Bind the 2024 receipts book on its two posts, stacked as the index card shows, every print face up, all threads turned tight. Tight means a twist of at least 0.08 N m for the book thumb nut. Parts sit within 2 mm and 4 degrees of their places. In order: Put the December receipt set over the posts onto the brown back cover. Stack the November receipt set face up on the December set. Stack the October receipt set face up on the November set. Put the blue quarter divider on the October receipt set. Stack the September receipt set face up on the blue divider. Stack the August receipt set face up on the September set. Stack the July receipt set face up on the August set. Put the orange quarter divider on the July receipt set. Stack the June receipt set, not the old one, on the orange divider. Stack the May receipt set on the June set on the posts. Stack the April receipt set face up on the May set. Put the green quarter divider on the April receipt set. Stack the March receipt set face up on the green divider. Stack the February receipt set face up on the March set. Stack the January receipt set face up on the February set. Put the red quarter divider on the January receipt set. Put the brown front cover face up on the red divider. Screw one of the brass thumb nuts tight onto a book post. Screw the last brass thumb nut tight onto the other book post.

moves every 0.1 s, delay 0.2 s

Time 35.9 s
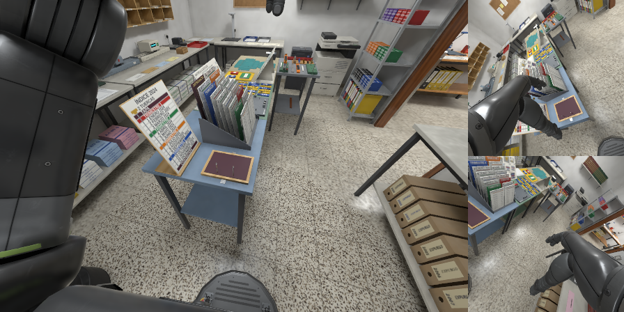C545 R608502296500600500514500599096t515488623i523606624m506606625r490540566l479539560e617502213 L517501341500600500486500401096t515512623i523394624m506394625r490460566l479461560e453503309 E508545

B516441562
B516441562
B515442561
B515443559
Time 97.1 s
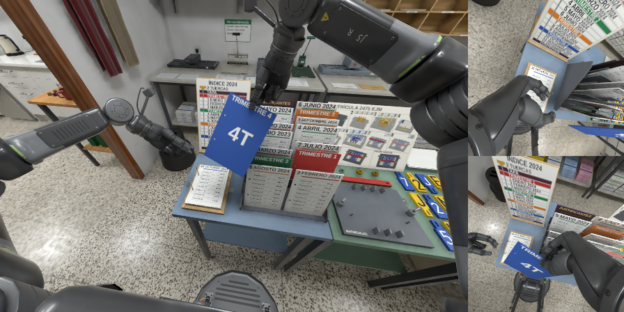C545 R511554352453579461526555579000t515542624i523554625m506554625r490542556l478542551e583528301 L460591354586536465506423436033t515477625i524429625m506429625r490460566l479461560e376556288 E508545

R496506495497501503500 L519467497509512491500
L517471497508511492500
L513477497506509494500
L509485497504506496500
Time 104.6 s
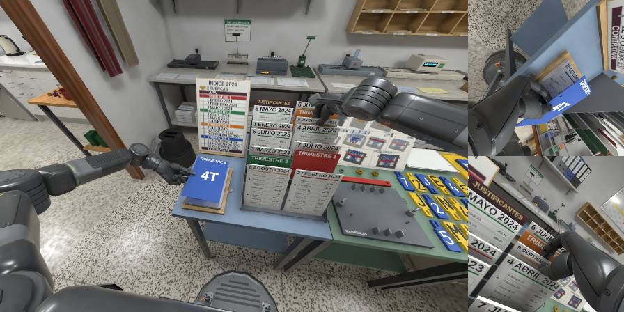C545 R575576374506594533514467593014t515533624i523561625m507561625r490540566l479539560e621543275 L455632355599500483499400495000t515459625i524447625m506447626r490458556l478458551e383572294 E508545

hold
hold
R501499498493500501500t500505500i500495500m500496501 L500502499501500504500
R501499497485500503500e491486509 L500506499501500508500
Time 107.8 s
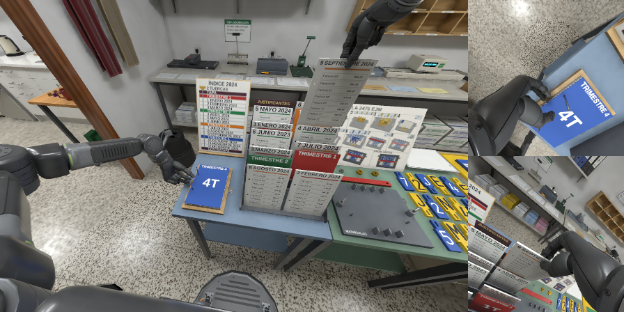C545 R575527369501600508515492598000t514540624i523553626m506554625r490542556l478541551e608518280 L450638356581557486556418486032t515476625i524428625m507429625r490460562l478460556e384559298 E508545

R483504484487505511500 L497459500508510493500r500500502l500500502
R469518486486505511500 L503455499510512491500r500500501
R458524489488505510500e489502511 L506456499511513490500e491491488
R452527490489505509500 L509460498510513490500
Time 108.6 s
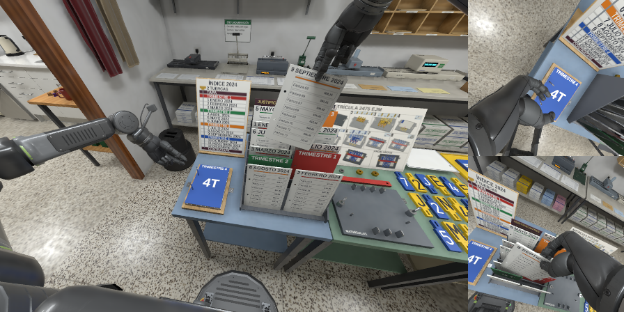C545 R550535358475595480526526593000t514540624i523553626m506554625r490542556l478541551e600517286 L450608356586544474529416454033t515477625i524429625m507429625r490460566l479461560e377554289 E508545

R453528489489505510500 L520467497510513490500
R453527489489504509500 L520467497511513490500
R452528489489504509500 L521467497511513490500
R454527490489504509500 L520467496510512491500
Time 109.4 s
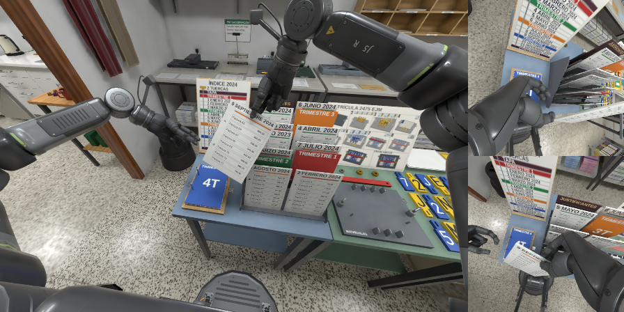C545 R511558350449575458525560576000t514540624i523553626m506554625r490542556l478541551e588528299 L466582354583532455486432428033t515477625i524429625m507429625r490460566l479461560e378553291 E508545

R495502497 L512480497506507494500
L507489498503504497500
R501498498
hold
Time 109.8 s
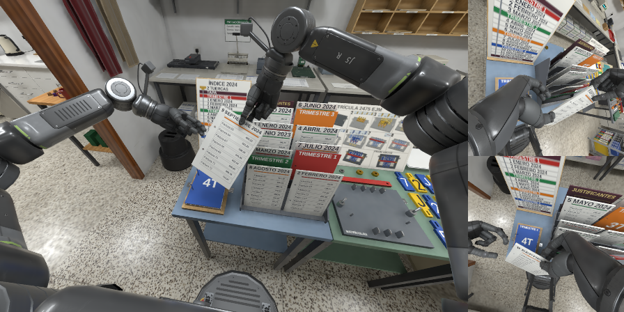C545 R505562348446571456525564573000t514540624i523553626m506554625r490542556l478541551e585531301 L471573353580529448472441424033t515477625i524429625m507429625r490460566l479461560e380553294 E508545

hold
L507501493500498499500t500494500i500504500m500505500
L513503488499496499500
L516504485499495499500t500494500i500504500m500505500
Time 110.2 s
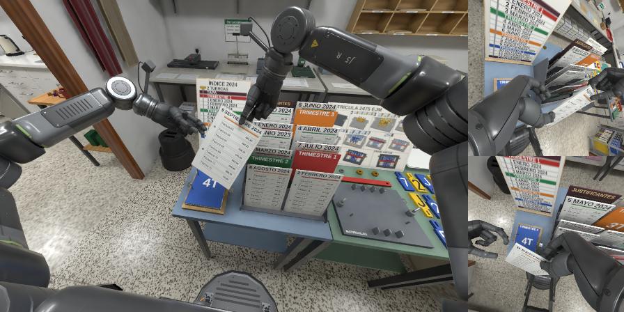C545 R505561348446571456525564573000t514540624i523553626m506554625r490542556l478541551e585531301 L471573353580529447471442424033t515477625i524429625m507429625r490460566l479461560e381553294 E508545

L515503487499496500500t500495500i500504500m500505500
L513503489500498500500t500495500i500504500m500505500
L511502492t500495500i500504500m500505500
L507501495t500495500i500504500m500505500
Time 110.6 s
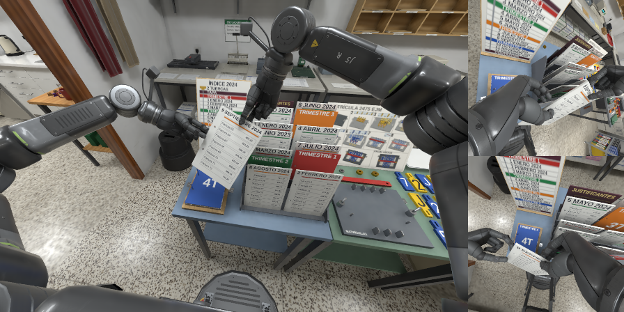C545 R505561348446571456525564573000t514540624i523553626m506554625r490542556l478541551e585531301 L477574348583528452474441423019t515469625i524435625m507436625r490460566l479461560e379553292 E508545

L504500497t500495500i500504500m500505500
Lt500495500i500505500m500505500
L502499498t500495500i500505500m500505500
Lt500494500i500505500m500506500
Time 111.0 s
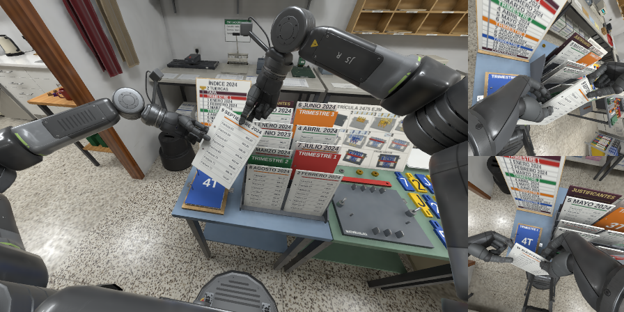C545 R505561348446571456525564573000t514540624i523553626m506554625r490542556l478541551e584531301 L479575347583527452474442423007t515463625i524440625m507442625r490460566l479461560e379554292 E508545

Lt500498500i500505500m500501500
Li500505500
Rt502511496i499494498m500496498 L501499499t501494498i500501499m499504498
R500500498t501500500i500501500m500499500 L500500498t501487496i499503498m499508497r500500498l500499498
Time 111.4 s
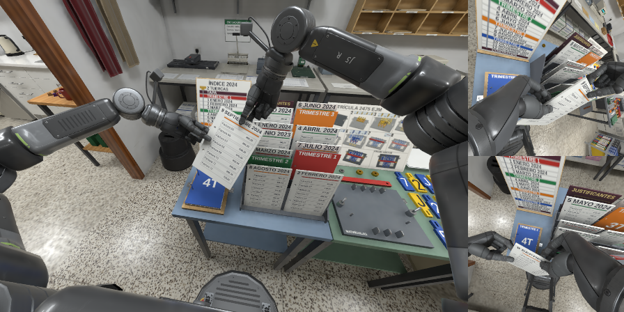C545 R505561348446571456525564573000t514540624i523553626m506554625r490542556l478541551e584531301 L480575347583527452474442423002t514461626i524445626m507445626r490460566l479461560e379554293 E508545

R500501498t500499500m500501500 L499501497t502481493i498506497m499510496r500500497l501500497
R500501498t500499500i500502500m500502500 L498502496t502479492i498508497m499511495r500500497l501500497
R502498499t500499500i500502500m500503500 L497503496r500500497l501500497
R505494501t500498500i500503500m500503500 L496506495t502481493r500500497
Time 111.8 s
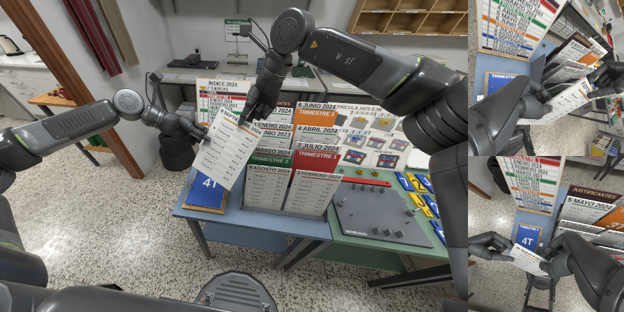C545 R505562348446571456525564573003t514537625i523554626m506555625r490542556l478541551e584531301 L479576346583527452474442423000t514460625i524445625m506446626r490460564l479461558e379554292 E508545

R509490503501500500500t500495500i500506500m500505500r500499504l500500502 L493511493499499500500r500500497l500500498
R513488505503499498500l500499503 L488517491496498500500r500500497l500500498
R515492502507498496500r500497504l501498506 L486522494492496500500
R514502496511497493500t501499500r500499505e512491492 L486525500487494500500t502480492m500509496r500499497l500499498e497503496
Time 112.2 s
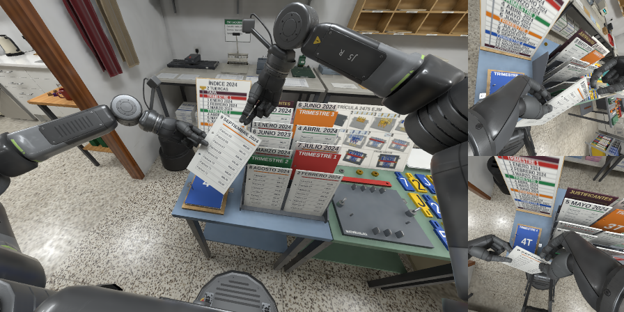C545 R507560349446572456525563573010t514534624i523559626m507560625r490541558l478541552e585531301 L477580344584527452475441423000t514460625i524445625m506447626r490460560l479461555e377555290 E508545

R513510491514497490500l500500503 L487527505483493500500
R513513489515496489500r500501503l500500502 L488526507481492500500
R512514489516496489500r500500502l500500502 L488526507481492500500r499499499l500499499
R512514489516496490500r500500502 L488527507481492500500
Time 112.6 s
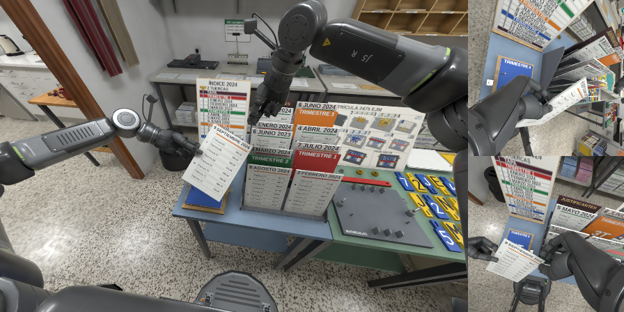C545 R513562349456583466528548583014t515532624i523561626m507561625r490540564l478540557e589527298 L471590345588518455481427434000t515460625i524445625m506447626r491460557l479460552e376557287 E508545

R512514488515496489500 L488527506481492499500
R512514488515496489500 L489526506481492499500r500499499l500499499
R512514488516496489500 L488525506481492500500
R512515488516496489500 L488526506481492500500
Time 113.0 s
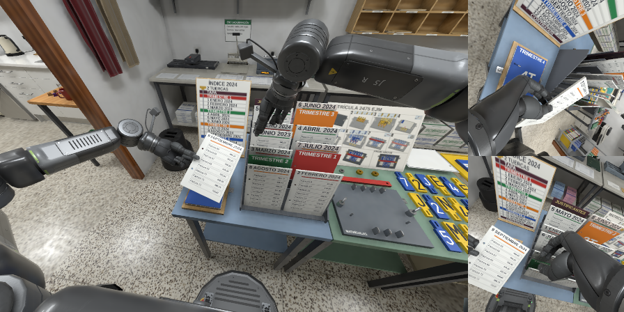C545 R518568345471594484528524593014t515532624i523561626m507561625r490540566l478540559e595526294 L466601349592506462487412454000t515460625i524445625m506447626r490459557l478459552e377560289 E508545

R513515488515496489500 L488526505482492500500
R512515488515496489500 L488526506482491500500e506506507
R512515488515496490500 L489526506482491500500
R512516488516496490500 L489528505482492500500
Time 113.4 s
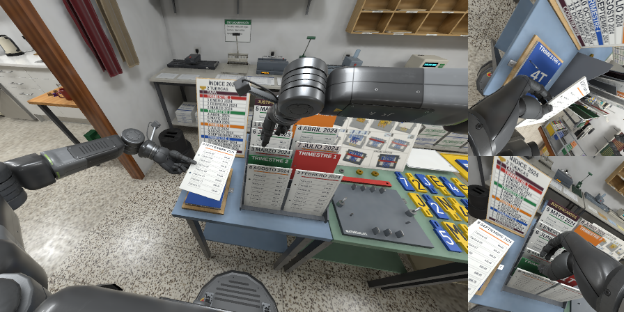C545 R523575342487599504525499597014t515532624i523561626m507561625r490540566l478540559e599525291 L460612352596497473490403478000t515460625i524445625m506446626r490458556l478458551e379564291 E508545

R512519489515496490500 L491529504485494500500e508521504
R511525490514497490500 L495528502491496500500e508524503
R508528492510498493500 L499522500496498500500e506519501
R504527494505498496500 L500510499
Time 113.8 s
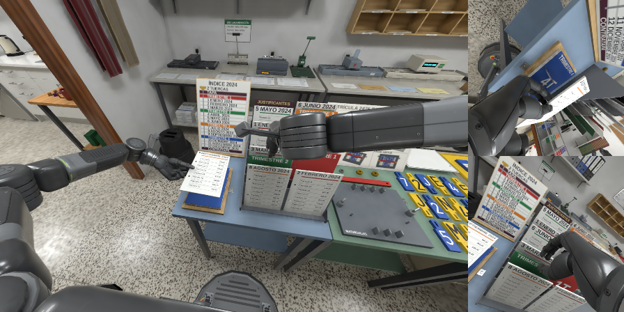C545 R528582339500597525517475595014t515532624i523561626m507561625r490540566l478540559e601525290 L456623355598492484492400500000t515460625i524445625m506446626r490458556l478458551e382568294 E508545

R502521497502499498500 L501502499
R501510498 L501498499
hold
hold
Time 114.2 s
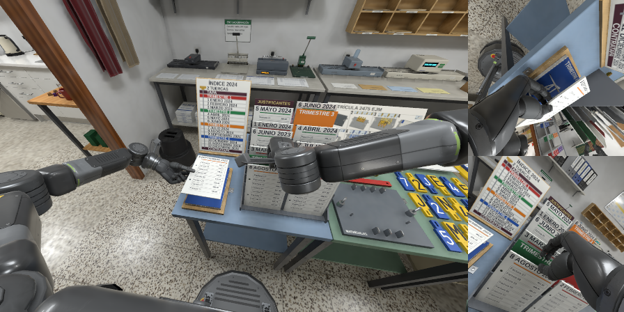C545 R530592337505594532514467593014t515532624i523561626m507561625r490540566l478540559e600531293 L456628355599492485492400501000t515460625i524445625m506446626r490458556l478458551e383573294 E508545

hold
R501505498 L500500500502501500500
R501510497 L499502500504502500500
R501512497 L499503500504502500500
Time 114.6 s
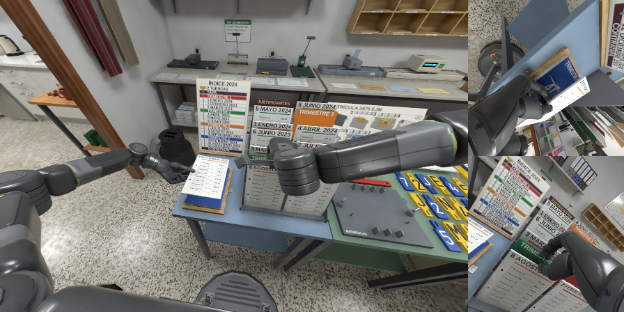C545 R530592337505594532514467593014t515532624i523561626m507561625r490540566l478540559e600531293 L456628355599492485492400501000t515460625i524445625m506446626r490458556l478458551e383573294 E508545

R501509497 L500503499503501500500
R501507497 L501504499502501500500
R501507496e498501502 L501505498
R501507497 L501505499e502508498
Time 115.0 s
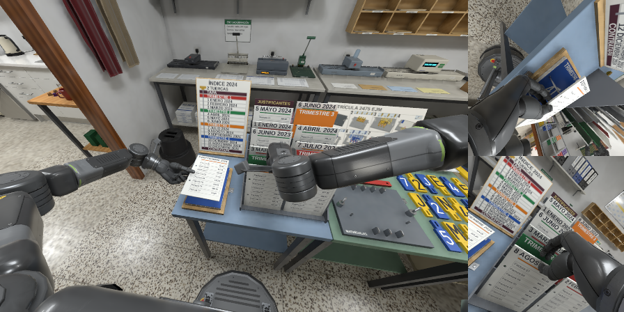C545 R530597337505594532514467593014t515532624i523561626m507561625r490540566l478540559e599534294 L455630355598493482492400496000t515460625i524445625m506446626r490458556l478458551e384574294 E508545

R500506498 L500504499t501481492r500499500
L500503499
R501501498500501500500
hold
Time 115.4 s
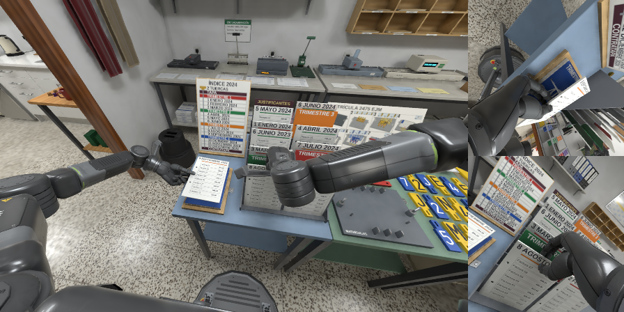C545 R529600336505594532514467593014t515532624i523561626m507561625r490540566l478540559e598535295 L455632355598493482492400496000t515460625i524446625m506446626r490458556l478458551e385576294 E508545

hold
hold
R501498499492500501500t500505500i500494500m500495500 L501502499501500504500
R501498498485500503500 L501505499502500509500
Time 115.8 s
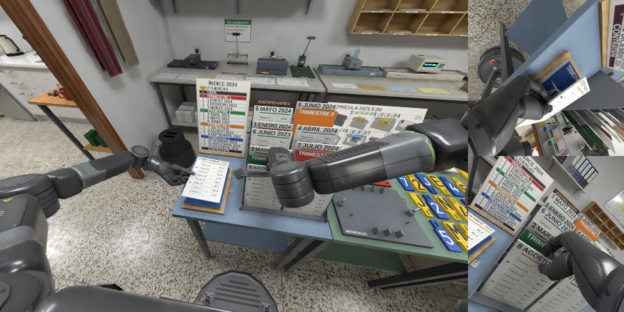C545 R530600336505595532515467593014t515532624i523561626m507561625r490540566l478540559e598535296 L455632355598493482492400496000t515460625i524446625m506446626r490457556l478458551e385577294 E508545

R501498498481500504500t500505500i500493499m500495500 L501508498502500514500
R501499497481500503500t500505500i500493499m500495500 L501509499503500517500
R501498498482500503500t500505500m500495500 L501506499503500519500
R501498500485500503500t500501500i500499500m500499500 L501502499503500519500
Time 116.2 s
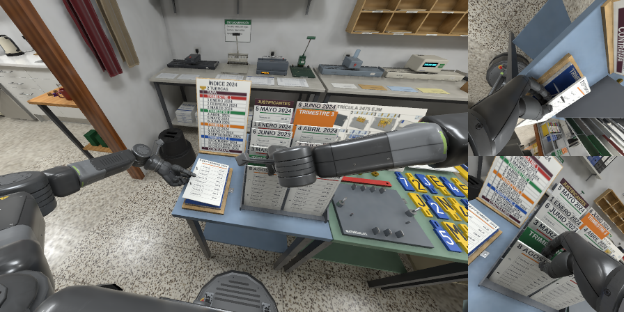C545 R529600335502599513516487598004t515537625i524555626m507556625r490540566l478540559e600533294 L455636355598507482506400494000t515460625i524446625m506446626r490457556l478458551e384575294 E508545

R501498501486500502500t501510496i499497498m499497498r500500499l500500499 L501499499503500520500
R501498501488500502500t502518493i498493497m499494496r500500497l500500497 L502499499503500520500
R501498500492500502500t502522490i497490495m499491495l501500497 L502499499503500519500t500482493i498509496
Rt502520491r500500497 L502500499503500517500
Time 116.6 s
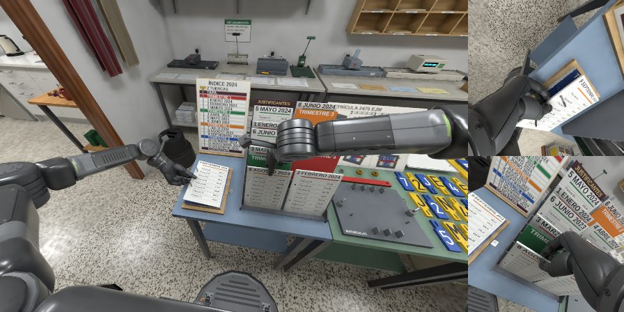C545 R529600334499600491516510598000t515539625i524554625m506554625r490540565l478540559e601532293 L455638355592534483532406490000t515459625i524445625m506446626r490457556l478458551e384569296 E508545

R501499499t502520491i498489495m499491495r500500497l501501498 L502500499502500514500
Rt502520492i498489496l500500498 L501500499502500511500
Rr500500497l500500498 L501500498501500507500
Rm500491496r500500497l500500498 Le502495503
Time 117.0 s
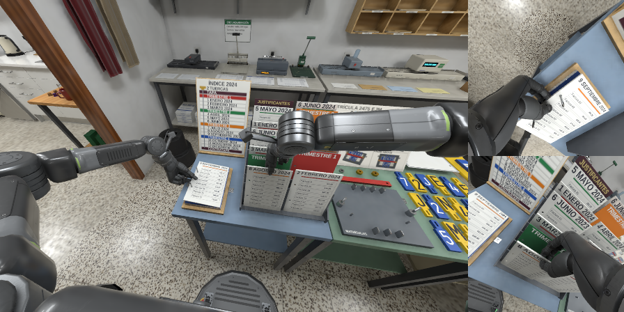C545 R529600334497599486516514598000t515540624i524553625m506553625r490540561l479540555e601533293 L455639355583554484552416487000t514459624i524444625m507446627r490457556l478458551e385564299 E508545

L500499499
Rr500501498l500501498 Lt501483494i497511496m499511494
hold
R501491499501500500500 Lt500491497i499506498m499506497
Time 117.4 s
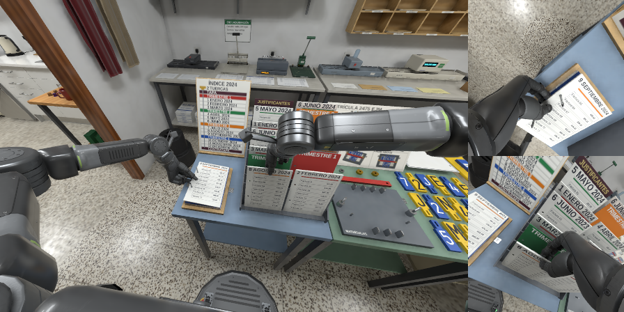C545 R529600334497599486516514598000t515539624i523553625m506553625r490540558l479540553e601533293 L455640355581557485555418486000t514459624i524444625m507445627r490457556l478458551e386562300 E508545

R501477499502500500500r499501499l500501499 L500498499t500500499i501500500m499500500
R501462498503500499500 Lt500501500i501499500m500499500
R500452498504499499500 L499498499t500501500i500498500m500498500
R500447495506500499500r500502499e500471487 L498498499t500502500i500498500m500498500
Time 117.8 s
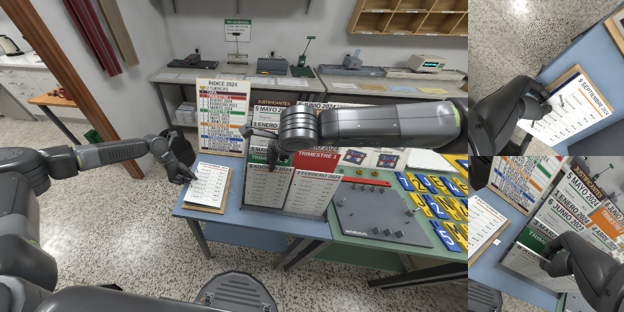C545 R529594334498599488516513598000t515539624i523553625m506553625r490541557l478541552e602531292 L455640355581557484555418486002t514461624i524443626m506445627r490457556l478458551e386562300 E508545

R499447489509500499500 L497497500t500502500i500498500m500497500
R500454482508501500500 L496497500t500508499i500493499m500491498r500500503l500501503
R502466476503503503500 L495496500t501513500i499488500m500487498r500501504
R502478480496505508500 L493495500t501513500i499487500m500488499r500502507l501502506
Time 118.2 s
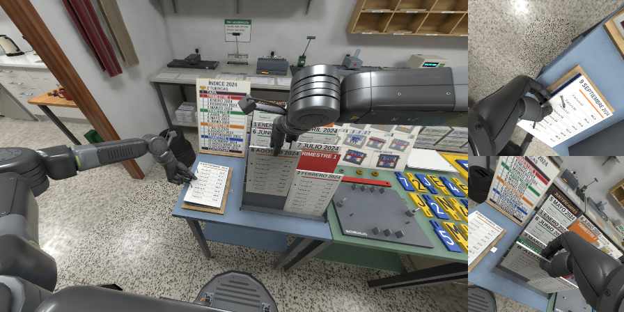C545 R529576333499600496516504599000t515539624i523553625m506553625r490543556l478542551e602520287 L454639355581557485556418486006t514463625i524441626m506442627r490457556l478458551e386562299 E508545

R499487490490506511500 L490494501i500491500m500494500l500501503
R493493504486506512500 L486490503501500500500i500497500r500499503l500500503
R485495517485506512500 L483482504501501499500i500502500r500500502l500500502
R479495524485507513500 L485472503504504497500r500500502
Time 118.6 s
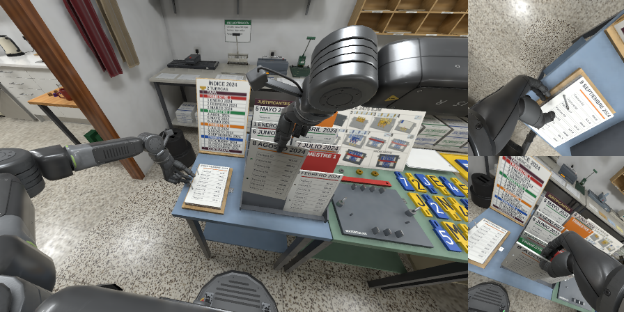C545 R528566326488599491522511597000t515539624i523553625m506553625r490543556l478542551e605517283 L450638356581557485556418486034t515476624i524427626m506429626r490459563l478460556e384562299 E508545

R477495526485507513500 L492463500507508494500r500501502
R477495525486507513500 L500457499510512491500l501500501
R478495524486506512500 L504455498510513490500
R480495524486507512500 L508458498510513490500l500501501
